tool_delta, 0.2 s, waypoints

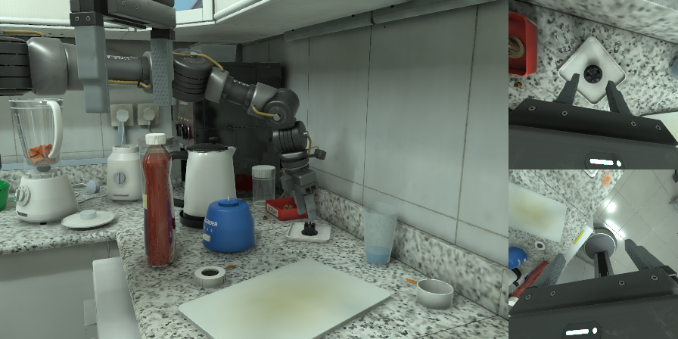R -123 15 445, 0 100 0, -29 0 -96, 110. L 137 335 1081, 23 97 9, 36 0 -93, 50. Base. Camera 397, 0 20 98, 100 0 0

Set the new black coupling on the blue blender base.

R501500500 L500501521501497500500 B500500500
